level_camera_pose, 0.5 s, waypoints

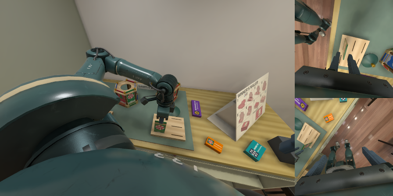R 307 195 25, 0 100 0, 67 0 -74, 110. L 70 417 283, 0 100 0, 19 0 98, 25. Base. Head 48 44. Camera 593, 0 69 72, 100 0 0
R577549256500600500567500426110 L518604321500600500519500598025 B500500500 E500500

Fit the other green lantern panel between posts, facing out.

L518607321501600500519500598025
